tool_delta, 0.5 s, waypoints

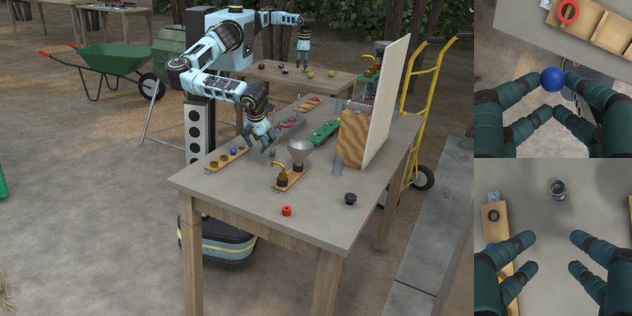R 93 554 1198, 15 90 40, 77 15 -62, 33, tips 18 -25 131, 19 24 131, -19 24 131, -19 -24 131. L 349 460 1975, 0 100 0, -19 0 -98, 20, tips 19 17 131, 19 -18 131, -19 -7 127, -19 7 127. Base. Camera 1481, 1 46 89, 100 -3 0

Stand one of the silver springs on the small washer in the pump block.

R570502521488451475500t500500500i500500500m500499500r500500500 L501500500500500500485t500491497i500514495m500501499r500498499 B500500500
